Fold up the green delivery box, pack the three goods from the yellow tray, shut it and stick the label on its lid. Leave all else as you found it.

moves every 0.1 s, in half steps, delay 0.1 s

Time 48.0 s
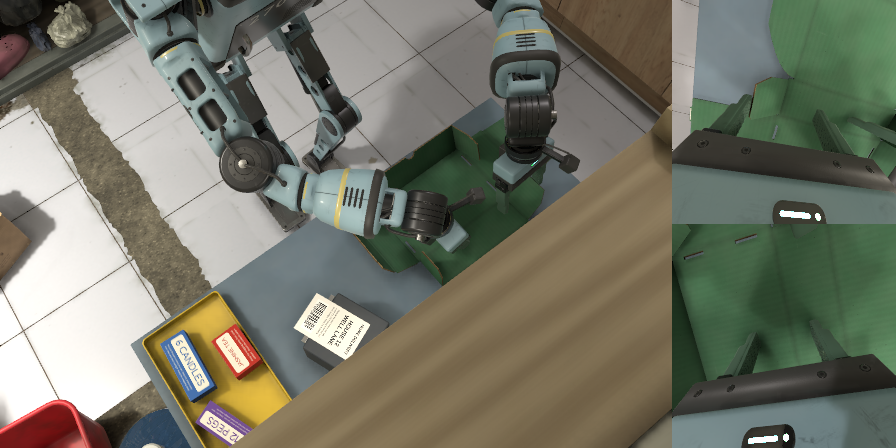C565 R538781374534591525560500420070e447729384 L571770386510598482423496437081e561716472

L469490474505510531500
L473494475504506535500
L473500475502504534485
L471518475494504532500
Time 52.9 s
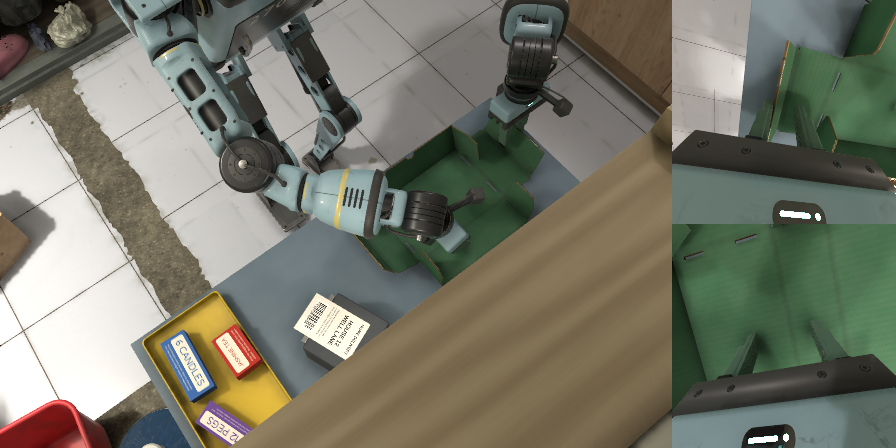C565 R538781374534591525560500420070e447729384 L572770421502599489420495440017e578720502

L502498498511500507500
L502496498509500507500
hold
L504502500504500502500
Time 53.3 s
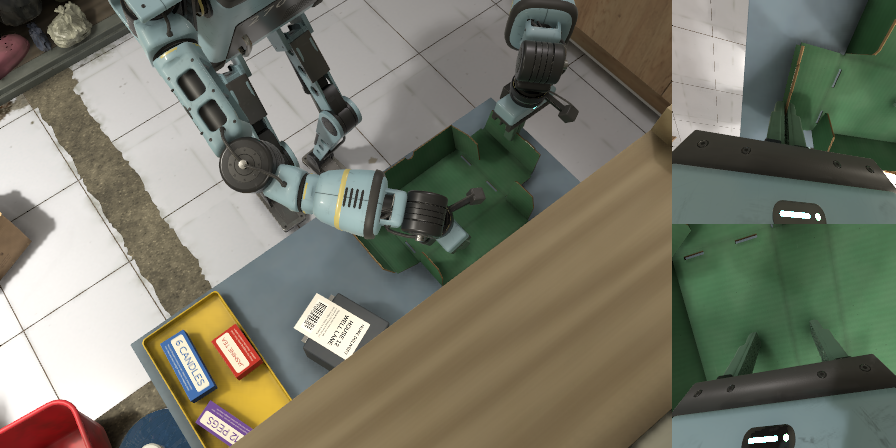C565 R538781374534591526560500420070e447729384 L572769420497600495421494440002e578719499

hold
hold
L498488496506500501500
L491472489508500501500
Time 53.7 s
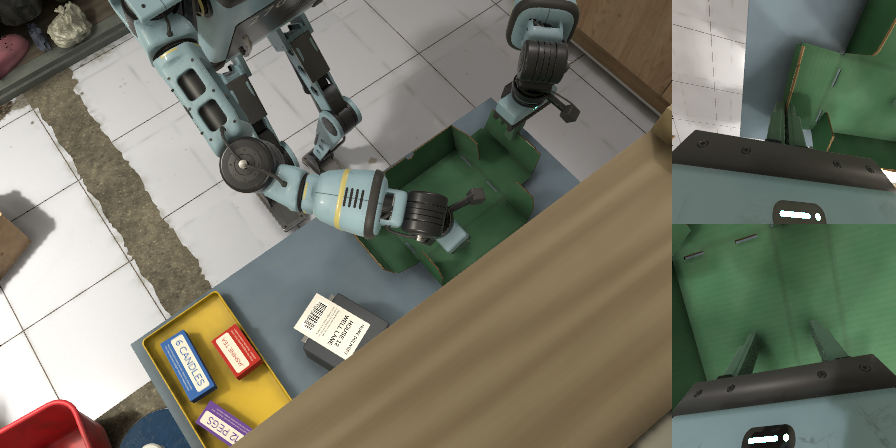C565 R538781374534591526560500420070e447729384 L572769420496600495421494439002e577719499

L480458482
L469450472
L458452465
L454464461502502504500
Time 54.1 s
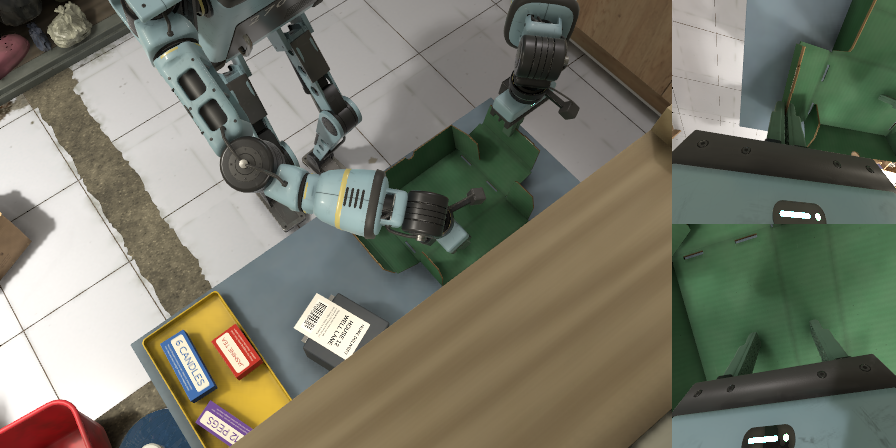C565 R538781374533591526560501420070e448729384 L567759417498600498421497439002e575714492

L456480463
L465492470501500506515e485488472
L480500480499500506506e492492485
L493504491500500504511
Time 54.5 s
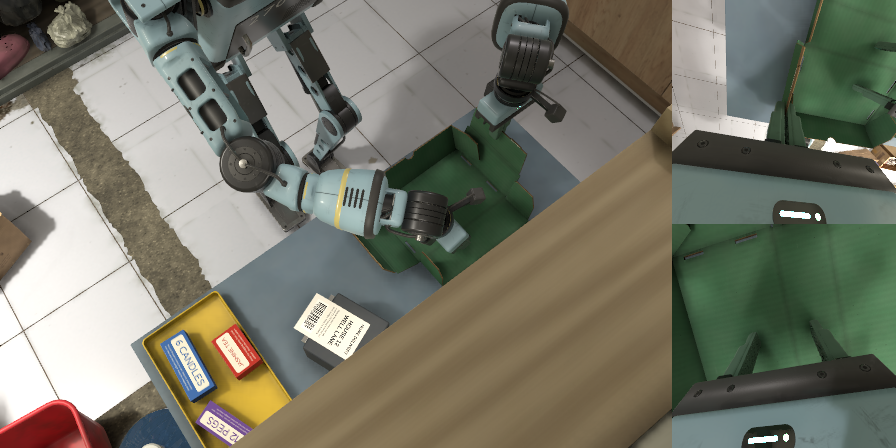C565 R538781374534591525560500420070e447729384 L559753411497600499421497439012e572711486

L500504496
hold
hold
L502502498502502502505
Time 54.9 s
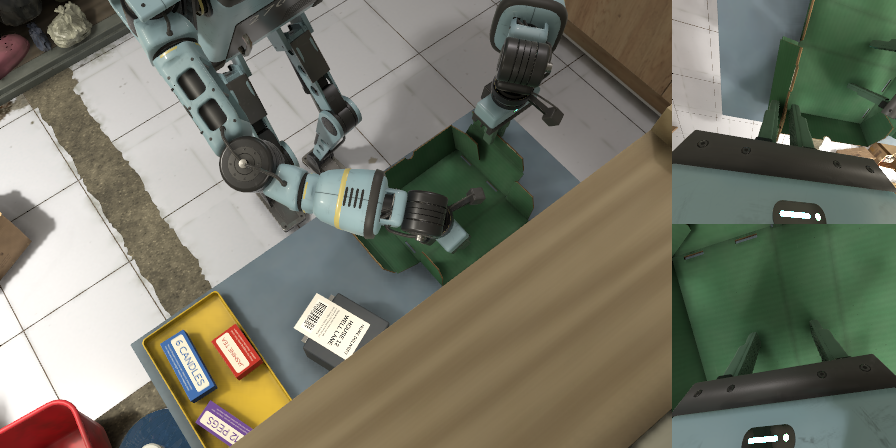C565 R538781374534591525560500420070e447729384 L559754410496600498421496439016e572712486

L502502498
L502500498500500500507
L506484499
R498526502 L510468501500500500508
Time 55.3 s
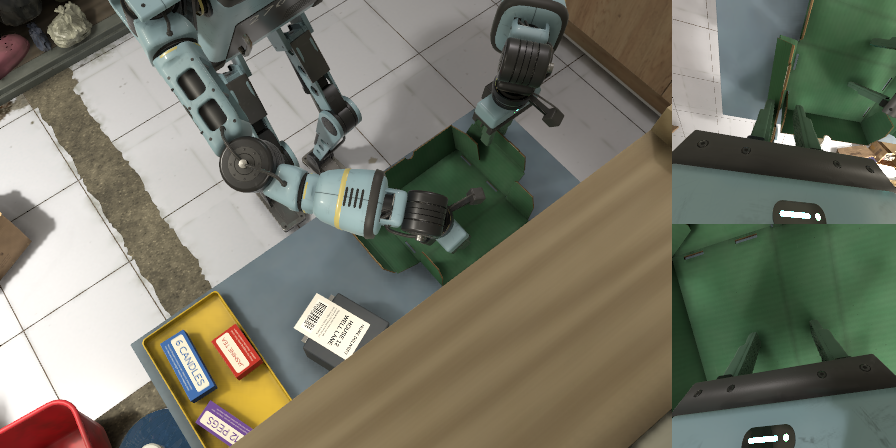C565 R538781374534591525560500420070e447729384 L559753411496600499420496440028e572711486

R498510500 L514462500500506500500
R496492500502500504505 L515466496500514500507
R496474500502506502500 L514484485500534498500
R496460500502514500500e482482482 L513502477500554498506
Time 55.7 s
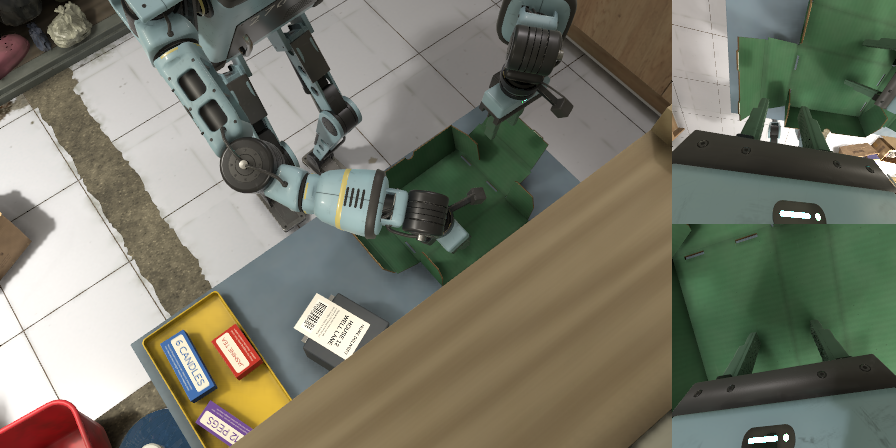C565 R538780374532591526560501420075e447728383 L562746410496600499416496446043e572707485

R496468502500534500500 L511512471500564498500
R496484504500552502507 L514516469498564496506
R493492507500562502500 L514518467498566496500
R493492507500564500506 L516518468498568496507
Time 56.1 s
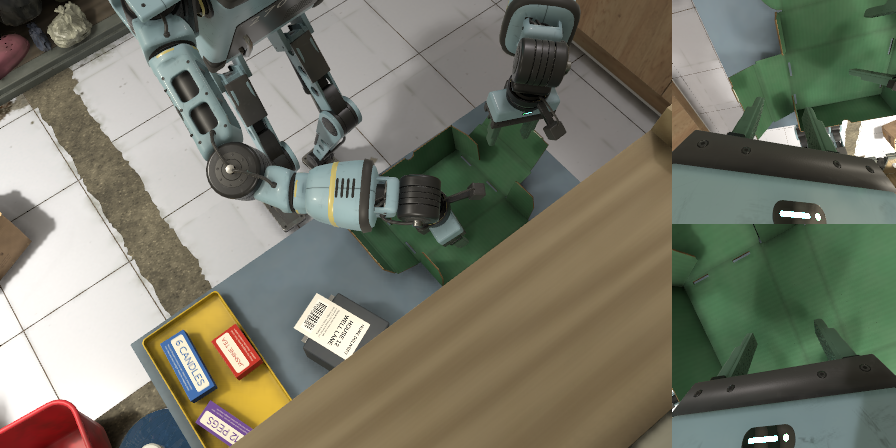C565 R537774374538591515534501406082e440727379 L565748404498600500400498491055e568707479

R493494507500564500500 L516516468498568498500e481490476
R491494507500564500506 L514516469498566498506
R491494509500564500500 L514516467498566496500
R489494507500564502505 L514518469498566496507
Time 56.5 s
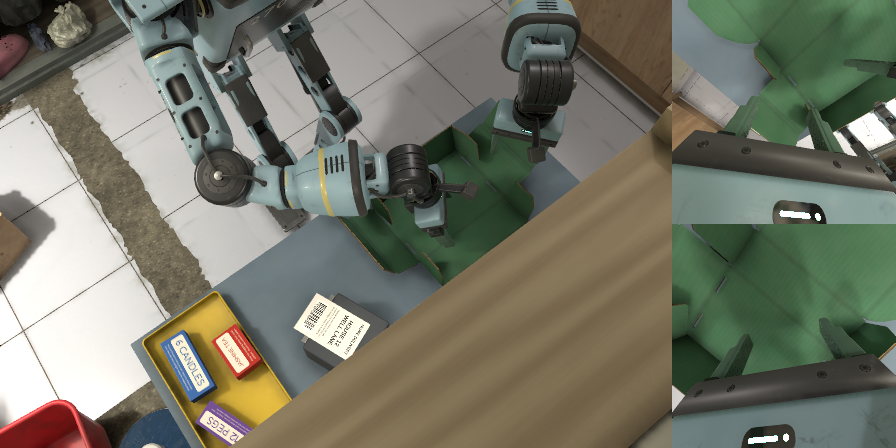C565 R535773376541591495486501401094e436729378 L568751397500600499409501541068e563705473

R489496509500564502500 L514518469498566496500
R489496509498564500506e517500508 L515526472498562496515
R489500509498564500500e523500511 L518548468496542496500
R487502507500560502500 L520570468494516495500
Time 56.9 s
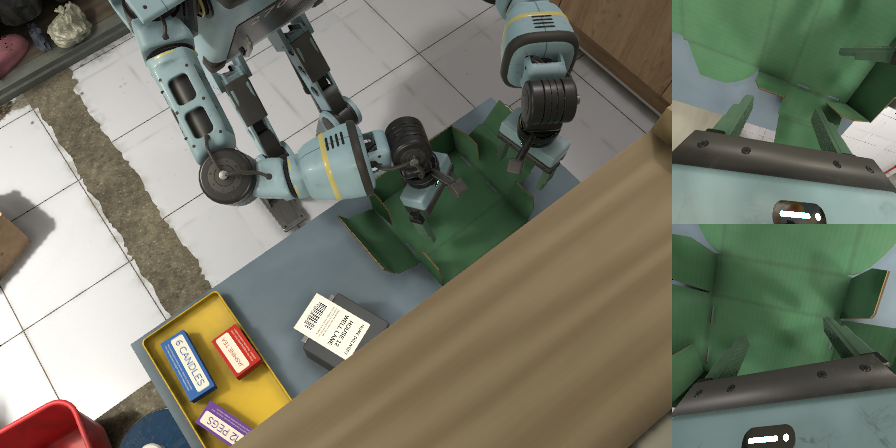C565 R533772378533591476441500419105e440730380 L571757390503600498437504577090e557707467

R487514513500544502500 L514576479
R486526517500526500500 L505570494496500498500
R486538519500512500500 L498558502
R486544517500504500504 L498546504
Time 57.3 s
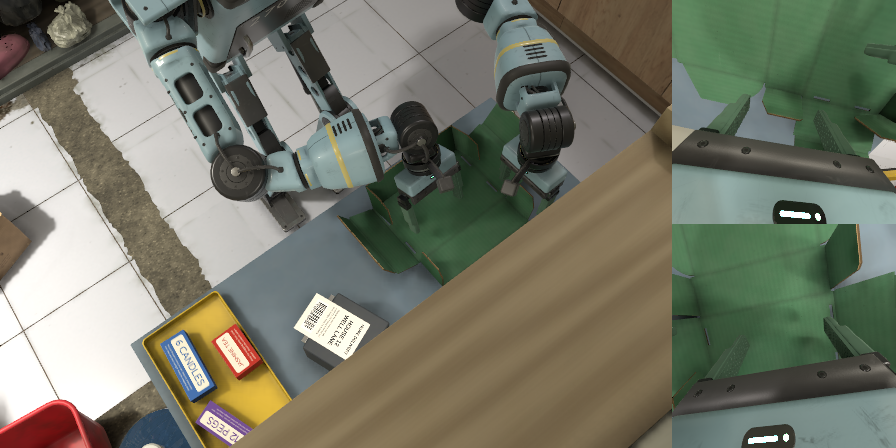C565 R530775381525591468421500439105e442733382 L573772387505600495440507580090e554714465

R493542509 L500528502
R498532502
R500524502500500500497
R498532502
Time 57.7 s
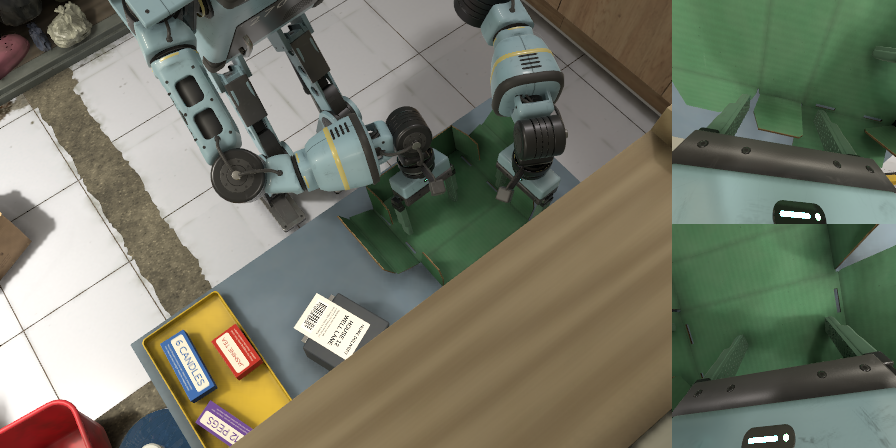C565 R528782382525591467420500440108e440737383 L573777388505600495440508579090e553716465

R498534502
hold
hold
hold
hold
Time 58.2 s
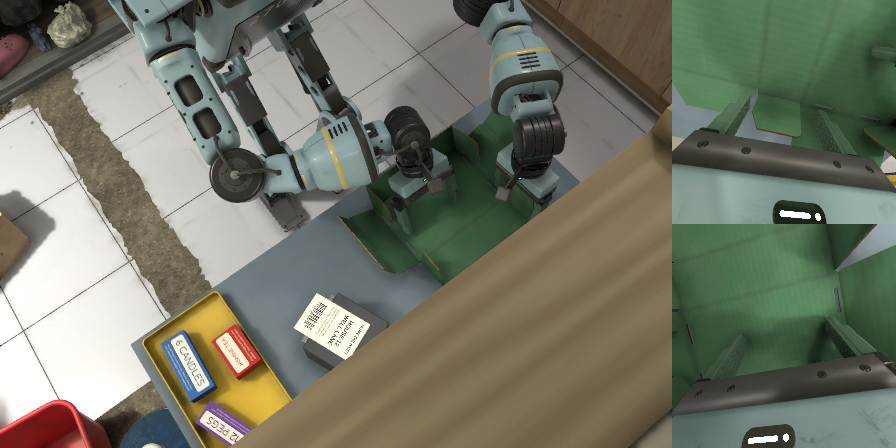C565 R528782382526590466420500440108e440737383 L573777388505600495440508579090e553716465

hold
L495498508498500500500e524496519
L488492519
L485480524502500502500
L481472524507500507500
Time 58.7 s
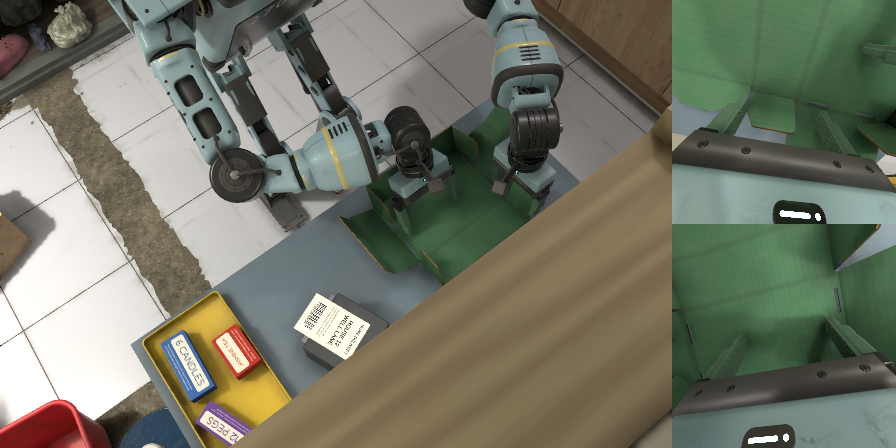C565 R528782382526591466420500440108e440737383 L571774391506600493440509579092e559715471

L477472526513500512500
R498534500 L475474527517500514504
L474478531521500514500
L472482535523500515503
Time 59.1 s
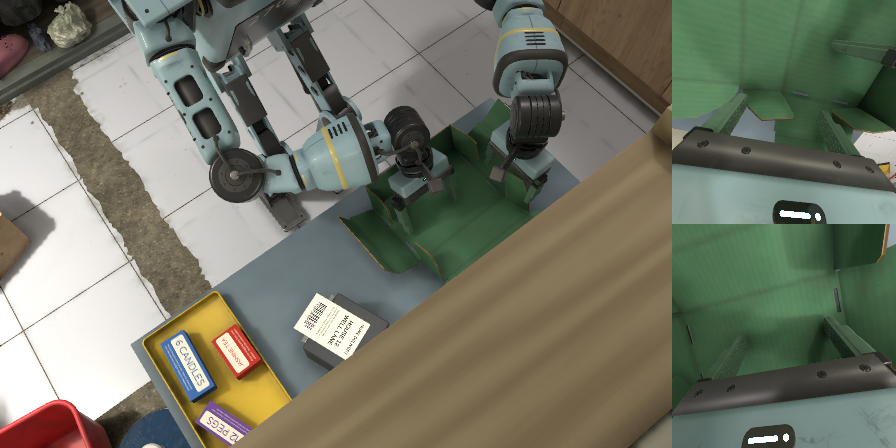C565 R528782382526591467421500439107e440737383 L567766396499600502439498579098e561712471

L470488537522502517500
L469492539522502517503
L469502539519500514500
L472512537513500510500
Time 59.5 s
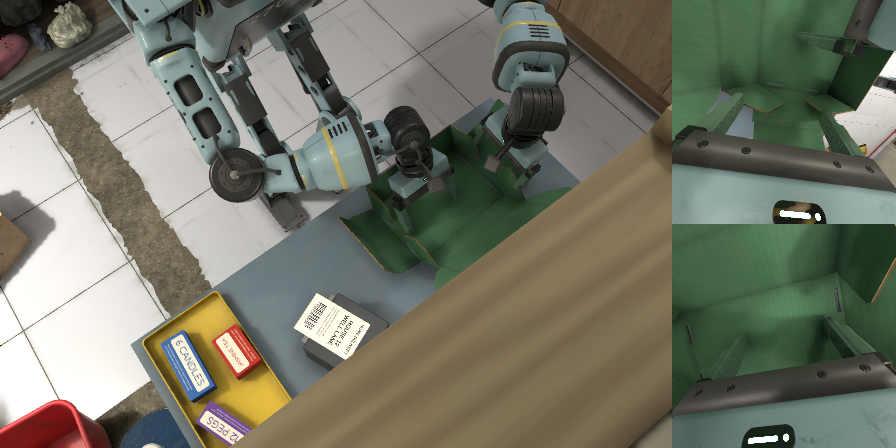C565 R528782382526591466421500439107e440737383 L560762403490599513440484579106e562711473

L478522532504500502500
L483528526494500497488e530512538
L492532515492500495500e523512531
L500530502494500495476
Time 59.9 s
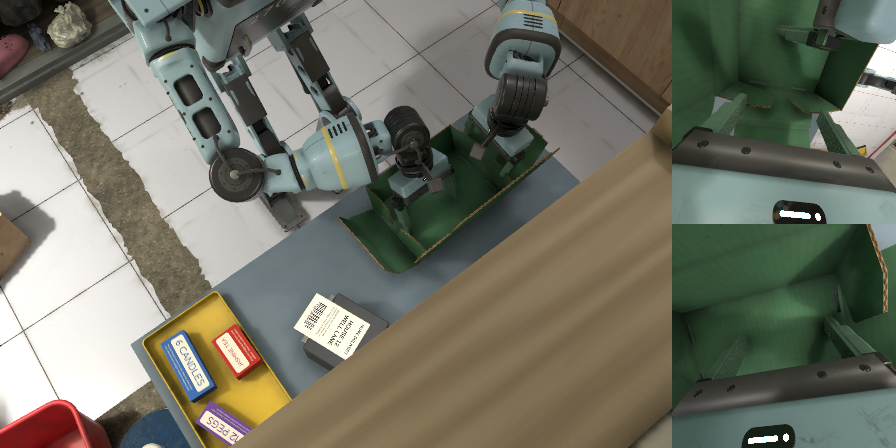C565 R528782382526591466421500439107e440737383 L556765408494599508440490579093e568713480

L507530493492500495500
L509528489492500495500
L505526492496500498500
L502526496
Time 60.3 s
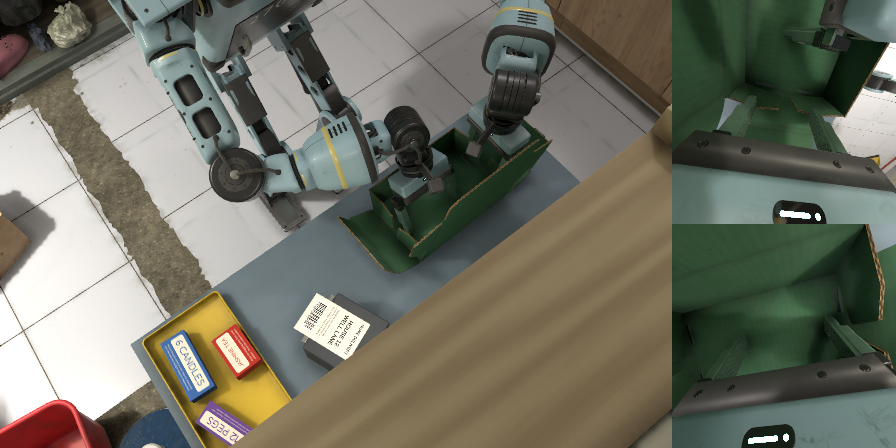C565 R528782382526590466421500439107e440737383 L558766407499600502440498580073e569714481

hold
hold
L502526496502500502489
L505526494
hold
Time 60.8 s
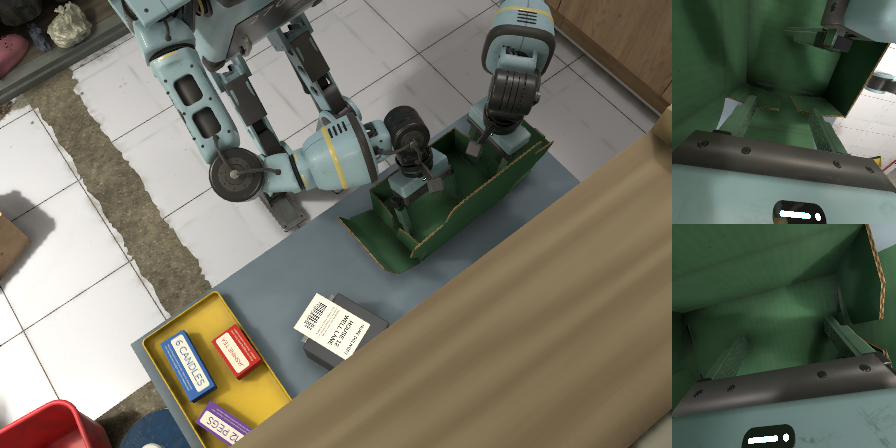C565 R528782382526590466421500439107e440737383 L558766406499600502440498580065e569715481

hold
hold
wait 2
R498516498
R498496498504500504497e502488496
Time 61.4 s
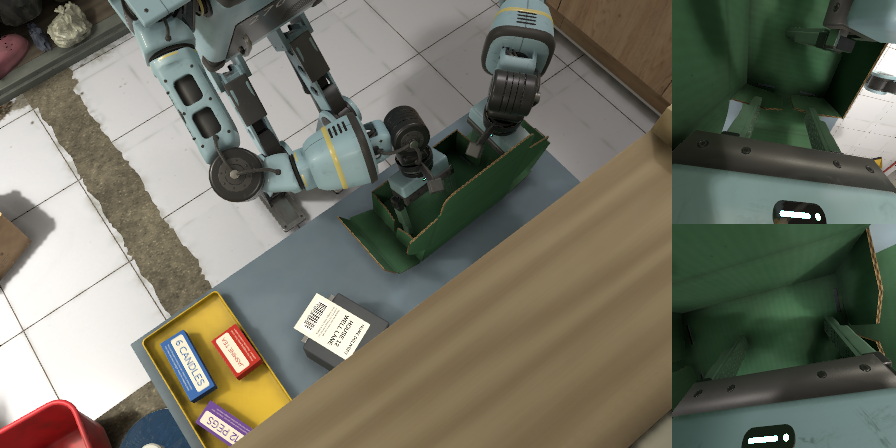C565 R528782382526590466421500439107e440737383 L558766406499600501440498580061e569715481

R496470498
R496446498502500502480
R490442497506500505500
R486444496509500507474 L502522500504500502500
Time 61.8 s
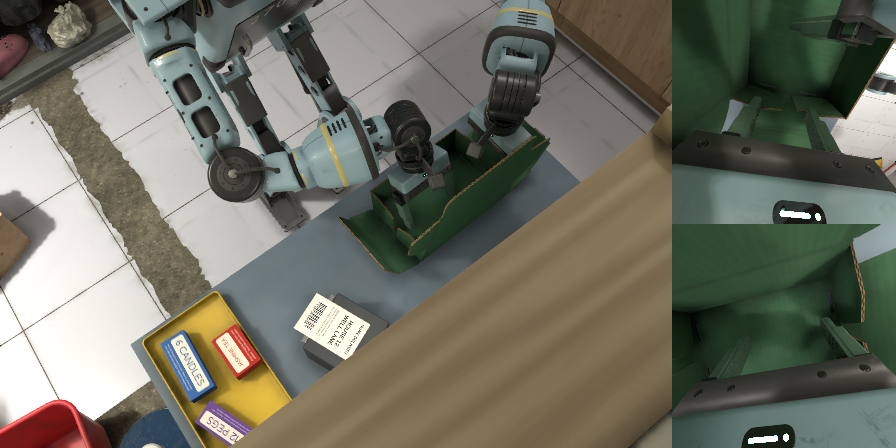C565 R527774383524592468421500439085e440732381 L558766406499600501440499580061e569714481

R482442496509500509500
R480440498509500509472
R478440498511500509500e498464486
R477442493511500507479
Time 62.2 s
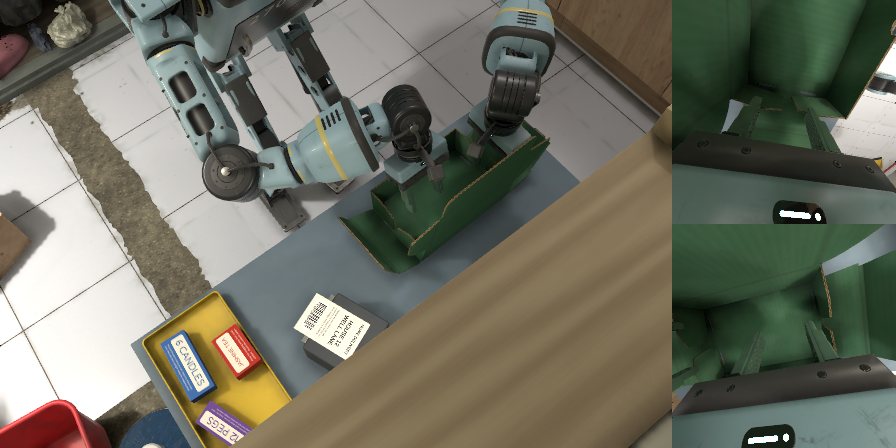C565 R523760382519595475421499439044e440725378 L558766406499600501440499580061e569714481

R466452480514500504500
R453468467518500502497e451480472
R436488446523498497500e421492467
R425504431523498491497e399510470
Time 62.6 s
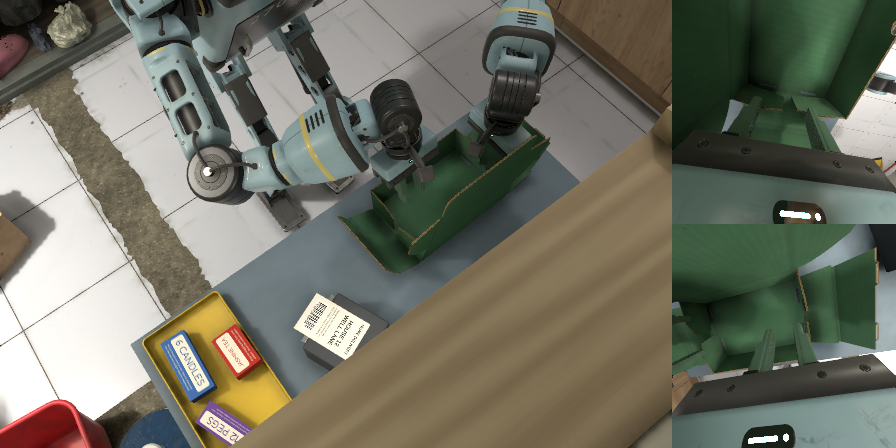C565 R514750377517597486421505439026e430721373 L558766406499600501440499580061e569714481

R418514426525498489500e392518478
R418514426525498489500
R420514427525500489500
R425520431526500487505
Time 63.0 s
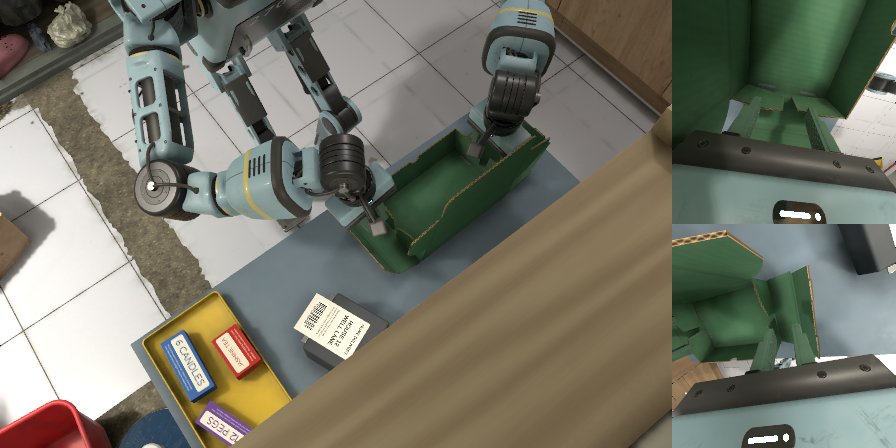C565 R495752362526597504423523440023e407725369 L558766406499600501440499580061e569714481

R449552452523502476500
R480582478520504464519
R517572510519508454500
R547544533520512448511e454556533
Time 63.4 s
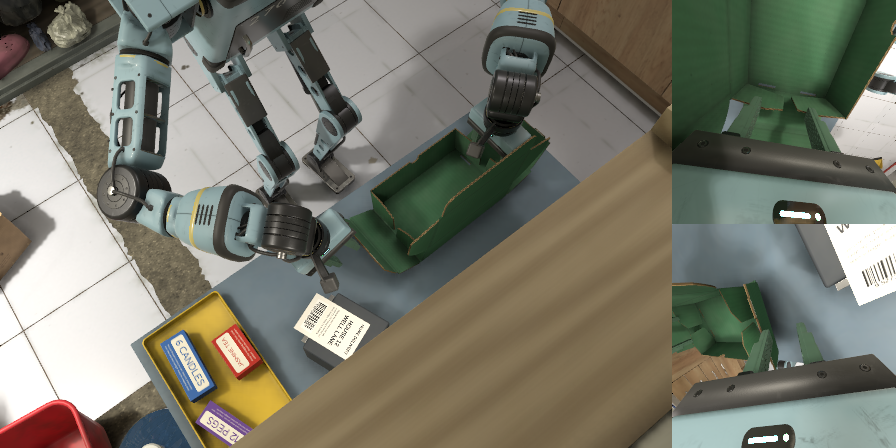C565 R486764354546587519430549448045e391735374 L558766406499600501440499580061e569714481

R558526543522512452500
R556522541518510462500
R550510536510504479500
R543498531503502494494
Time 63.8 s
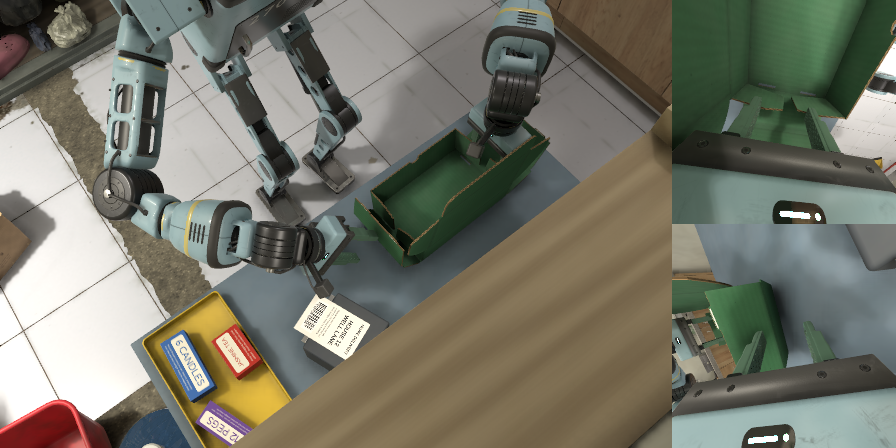C565 R497769363573564525447575461054e389744380 L558766406499600501440499580061e569714481

R541488529495500508500
R541484529488498517493
R541490527484500520500
R539496525481502522500
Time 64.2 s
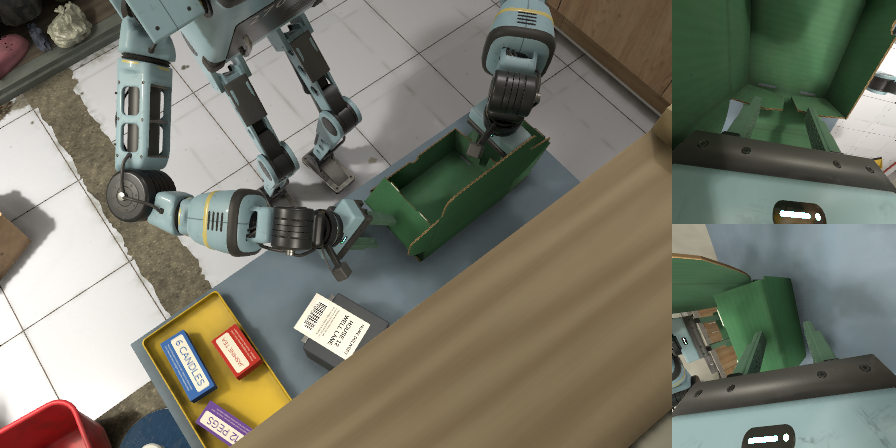C565 R506765369569570521443570457048e398742377 L558766406499600501440499580061e569714481

R536504520480504520500
R531506514480504516500
R519508506487502511500
R510506501
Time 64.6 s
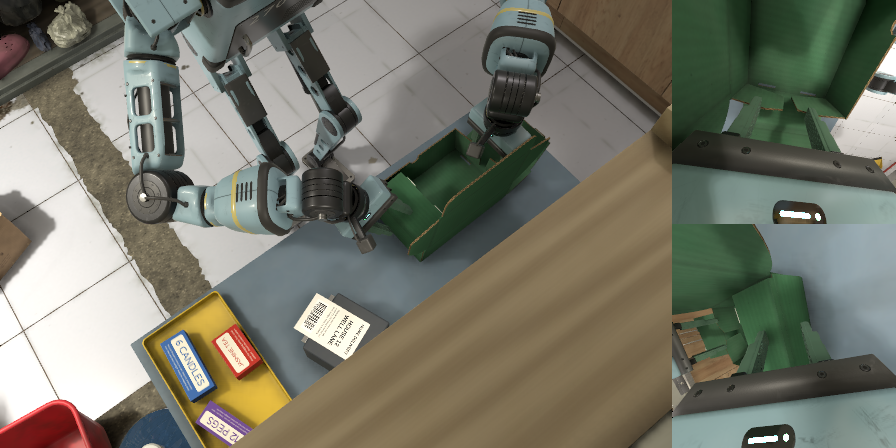C565 R512765373559580509433555450047e406740376 L558766406499600501440499580061e569714481

hold
hold
R510508497483504508500
R519512494466508514500
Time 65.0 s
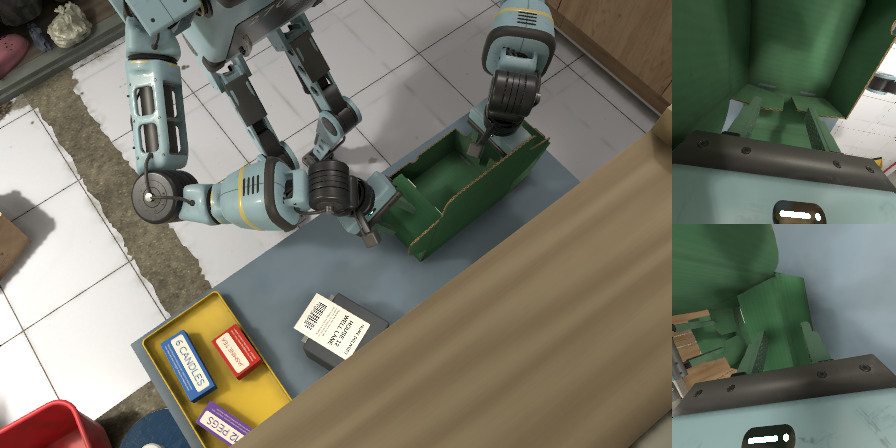C565 R513766373558581506432553449047e408740376 L558766406499600501440499580061e569714481

R523514491454510517500
R522516484448512518493
R516524482452510517500
R512532485460506514494
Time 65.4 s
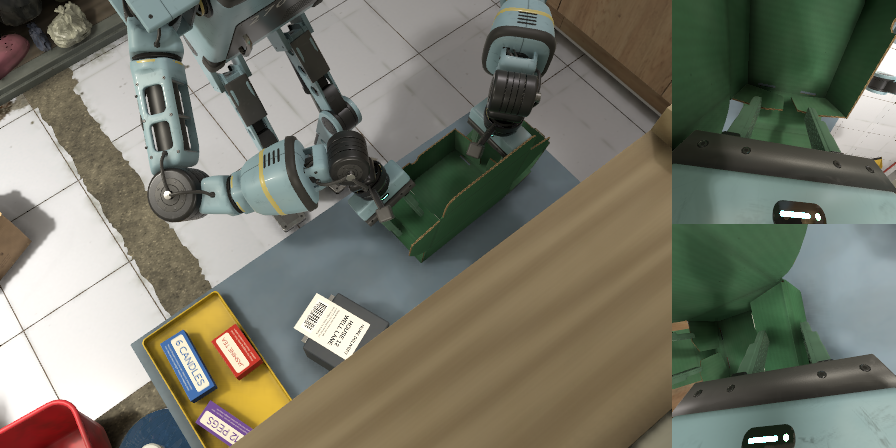C565 R516768371547584473423524441041e418738376 L558766406499600501439499580061e569714481

R505538489472502515500e526500505
R501540492482500514494
R499538492488500513500
R496538496495500511487
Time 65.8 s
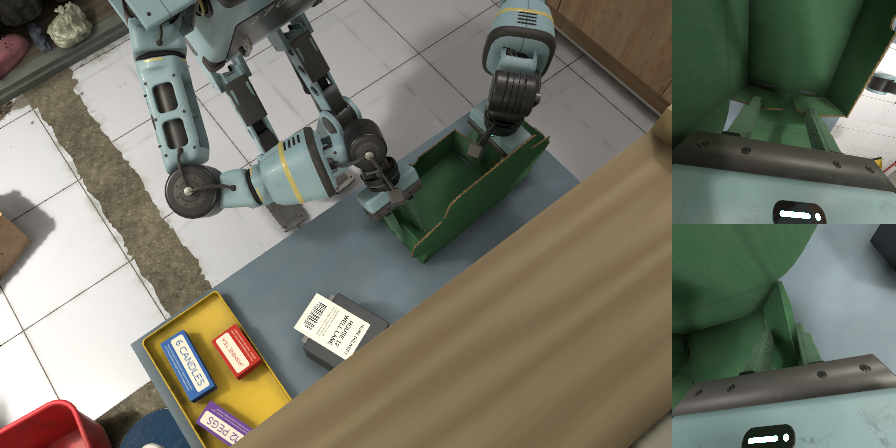C565 R517773369538581456421504439032e423738377 L558766406499600501439499580061e569714481

R493530493499500508500
R493528493502500504490
R491526491502500504490
R489524489502502504490
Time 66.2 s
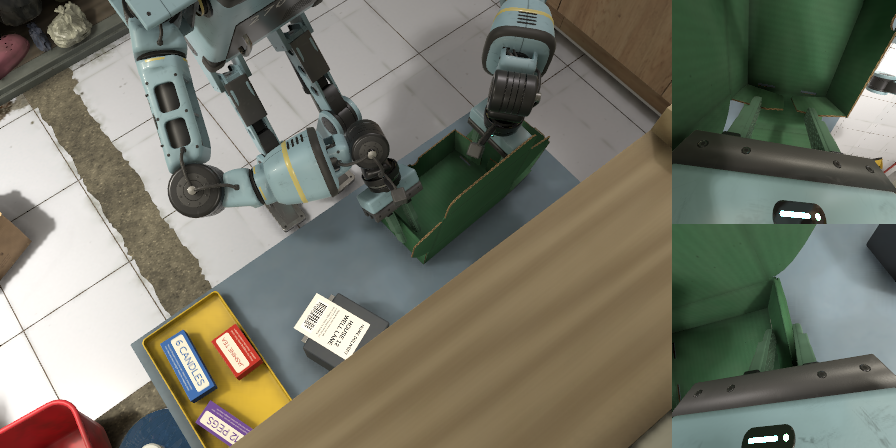C565 R516775369537581455422501438023e422738377 L558766406499600501439499580061e569714481

R489522489499504506490
R491522491499502506490
R493526491500502504490
R493532491
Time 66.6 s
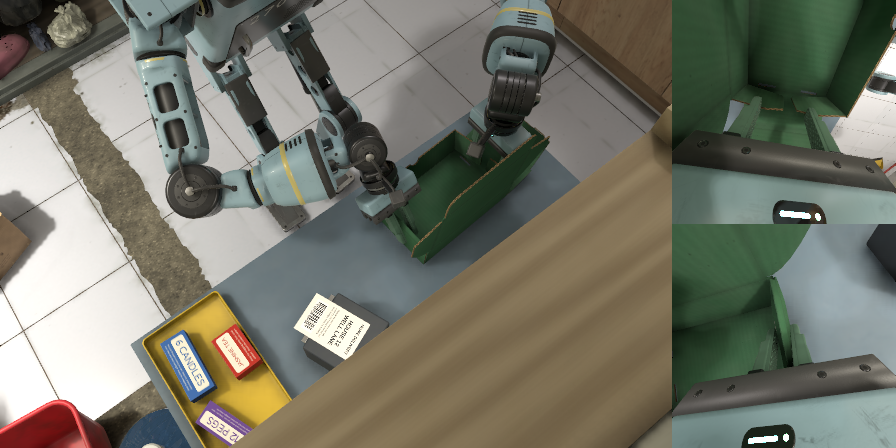C565 R516776368537581455422501437017e421739377 L558766406499600501440499580061e569714481

R495538491498504504500
R497544492498504504500
R497546492
R497544494500502504494
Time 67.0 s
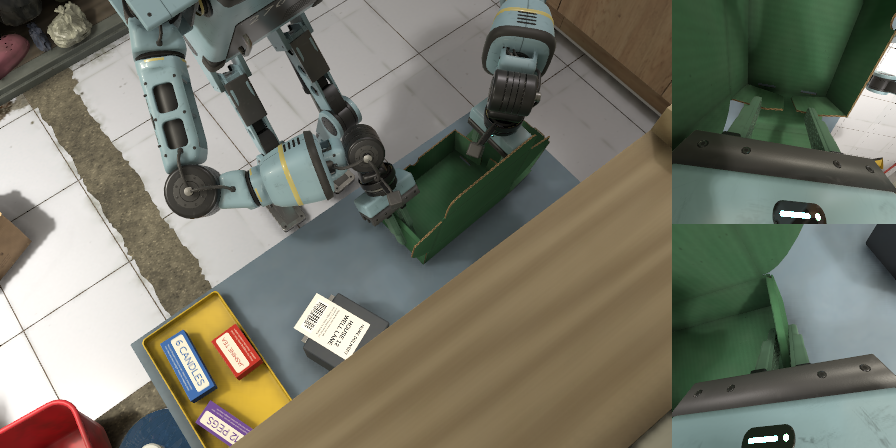C565 R515778368538580453422501438015e420740377 L558766406499600501440499580062e569714481

R497540494
hold
R499540494500502504500
hold
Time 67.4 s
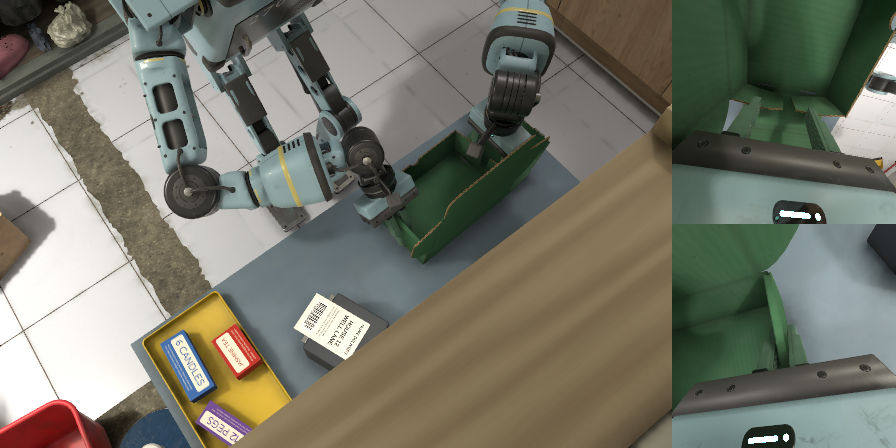C565 R515778367538579453421501438012e420740377 L558766406499600501440499580062e569715481

R498538496500502504505
hold
hold
R500534496
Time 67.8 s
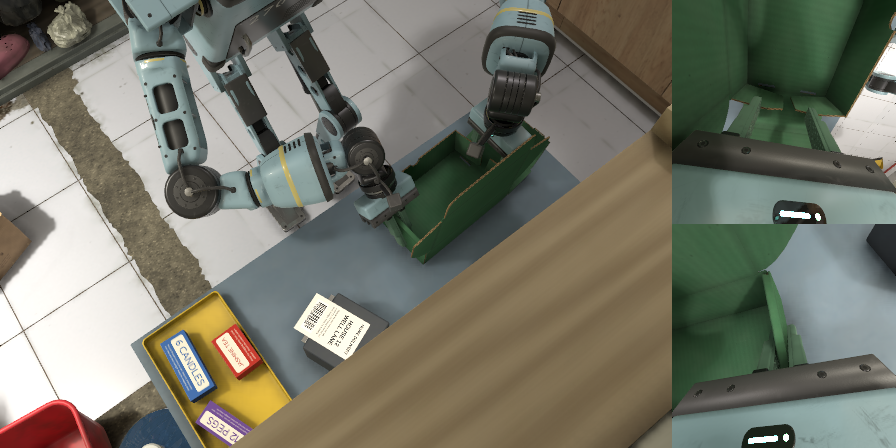C565 R515779367537580453421500438011e420740378 L558766406499600501440499580062e569715481

R500528496
R500522498502502502506
R500514498
R500506498502500504500
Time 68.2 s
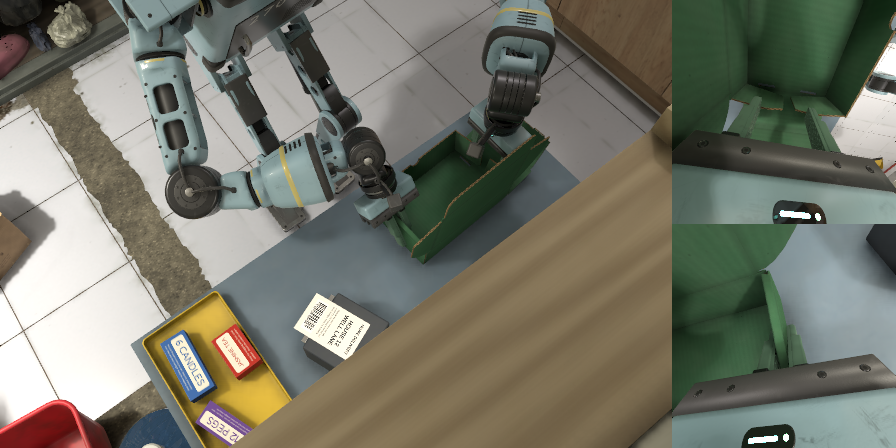C565 R515779367537580453421500439011e420740378 L558766406499600501440499580061e569715481

R500500498502500504500
R500494500
R500494498502502502508
hold
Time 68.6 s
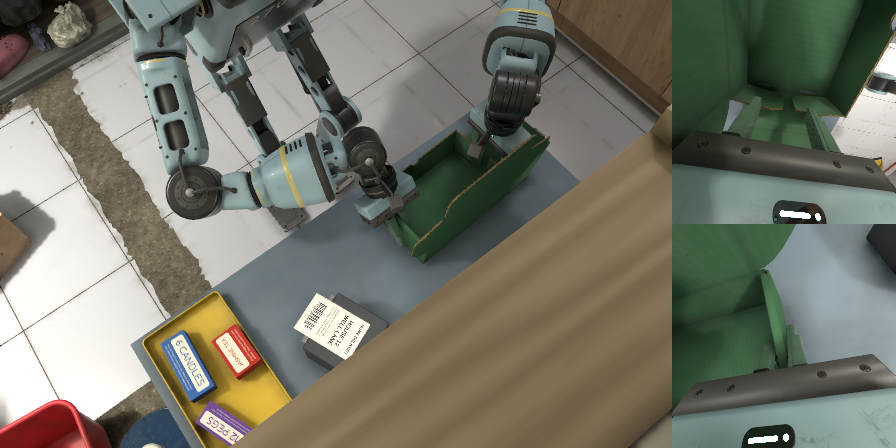C565 R515778368535582454421499439010e421740377 L559766406499600501439499580061e569714482

R500506496500500500500e500494498
R500512496
R500516496498502500500
R502520496496502500500
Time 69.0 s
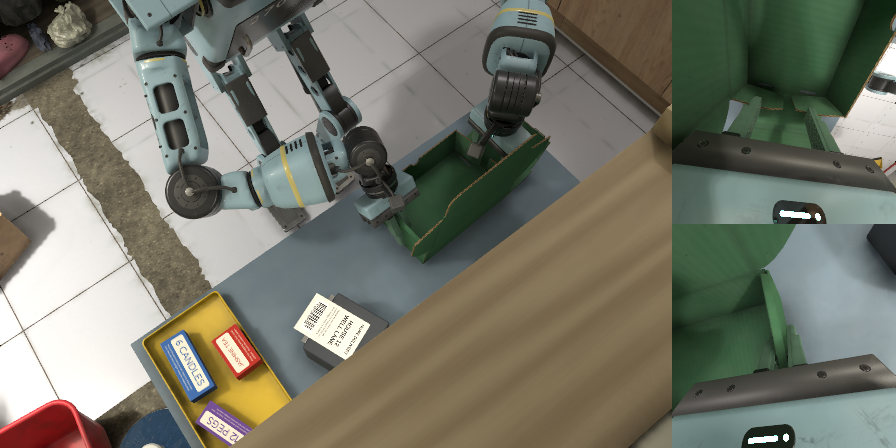C565 R515779367536582455421500438010e421739377 L558766406499600501439499580061e569714481

R502522496496502500500
R502528496496502500500
R502534496496502500500
R502538496496502500500
